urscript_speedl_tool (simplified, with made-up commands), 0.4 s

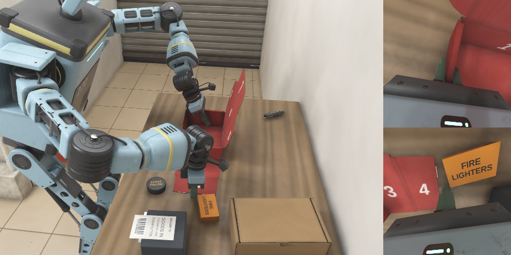R 10 777 736, -5 100 -4, 6 -3 -100, 0. L 73 776 1146, 47 88 -5, -12 0 -99, 9. Base. Camera 799, 0 58 82, 100 -1 0

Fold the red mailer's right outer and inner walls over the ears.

right: speedl(in_tool([0.003, -0.002, 0.009, 0.00, 0.00, 0.00]), a=5)
right: rq_move(255)
left: speedl(in_tool([0.000, 0.000, 0.000, 0.00, 0.00, 0.00]), a=5)
left: rq_move(237)
set_base([0.000, 0.000, 0.000])
